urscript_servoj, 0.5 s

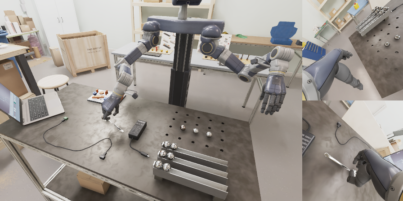R joints 20 63 -65 61 21 -79 46, 666 -189 50, -6 -18 -98, 97 -25 -1, 12, tips 17 28 106, 18 66 107, 6 44 74, -10 40 66, -22 39 60. L joints 83 66 -44 85 67 -93 -17, 431 534 205, 0 0 -100, -100 0 0, 96, tips 15 12 123, 21 -106 124, 4 -106 125, -13 -107 122, -28 -104 102. Torso joints 684. Base. Camera 1225 306 645, -76 -34 -56, -41 91 1
servoj([0.3428, 1.1052, -1.1331, 1.0686, 0.3689, -1.3765, 0.7962]) # right
rq_move(224) # right
set_thumb([0.017, 0.028, 0.106]) # right
set_index([0.018, 0.066, 0.107]) # right
set_middle([0.006, 0.044, 0.074]) # right
set_ring([-0.010, 0.040, 0.066]) # right
set_little([-0.022, 0.039, 0.060]) # right
servoj([1.4554, 1.1473, -0.7639, 1.4817, 1.1614, -1.6270, -0.2994]) # left
rq_move(0) # left
set_thumb([0.015, 0.012, 0.123]) # left
set_index([0.021, -0.106, 0.124]) # left
set_middle([0.004, -0.106, 0.125]) # left
set_ring([-0.013, -0.107, 0.122]) # left
set_little([-0.028, -0.104, 0.102]) # left
set_torso([0.684])
set_base([0.000, 0.000, 0.0000])

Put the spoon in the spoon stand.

servoj([0.3158, 1.0724, -1.1385, 0.9839, 0.3421, -1.3053, 0.8051]) # right
rq_move(222) # right
set_index([0.017, 0.065, 0.108]) # right
set_middle([0.007, 0.044, 0.074]) # right
set_ring([-0.010, 0.040, 0.067]) # right
set_little([-0.021, 0.039, 0.060]) # right
set_base([0.000, 0.000, 0.0004])
